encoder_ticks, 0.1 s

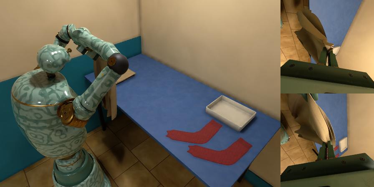R joints 141 18 -79 109 146 -127 46, 393 -34 1286, 59 -2 -81, 81 2 59, 5. L joints 125 37 -63 124 139 -122 37, 393 95 1268, 56 -23 -80, 81 -4 58, 8. Torso joints 308. Base. Camera -76 -927 1778, 49 63 -61, 77 -64 -4
3657,2257,1149,3292,3708,605,2577,5,3472,2465,1327,3454,3633,662,2465,8,308,0,0,2048

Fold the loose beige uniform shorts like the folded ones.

3625,2265,1139,3328,3692,632,2589,0,3439,2469,1317,3484,3616,678,2463,4,308,0,0,2048
